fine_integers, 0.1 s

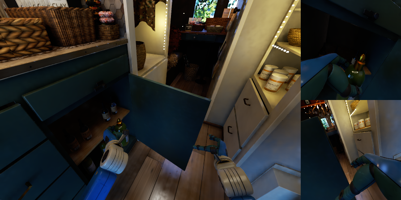R 512 -216 590, 69 49 -53, 58 -82 0, 96, tips 15 -12 123, 21 106 124, 4 106 125. L 529 206 608, 83 -23 -50, -26 -97 0, 52, tips 15 -10 124, 21 -76 126, 4 -77 125. Base. Head 6 36. Camera 140 9 1094, 81 8 -58, 10 -99 0
51229,-21583,59047,-24010,-7574,-13256,9600,1504,-1201,12308,2121,10564,12425,405,10634,12532,52947,20629,60817,25926,-3423,14869,5184,1453,-980,12423,2087,-7590,12570,419,-7739,12507,0,0,0,1010,6202

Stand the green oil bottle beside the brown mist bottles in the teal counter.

51203,-21592,59061,-24003,-7577,-13268,9600,1500,-1198,12309,2123,10560,12426,403,10630,12534,53117,23376,60178,26816,-1226,15369,3688,1950,-5079,11333,1944,-5068,11945,411,-6360,12103,-7,5,0,1017,6206
